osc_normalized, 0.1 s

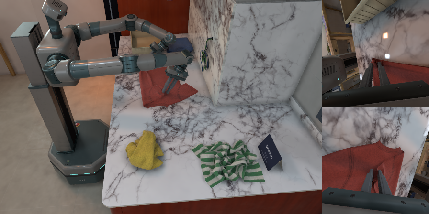R 690 -205 31, -45 -3 -89, -89 -6 45, 18. L 571 148 29, -72 -5 -69, 69 5 -72, 18. Base. Camera 564 -1402 959, 6 75 -66, 100 -8 -1

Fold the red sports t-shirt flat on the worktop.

[0.031, 0.001, 0.030, 0.003, -0.057, 0.000, 0.72, 0.037, 0.001, 0.028, 0.006, -0.090, 0.001, 0.71, 0.000, 0.000, 0.000]
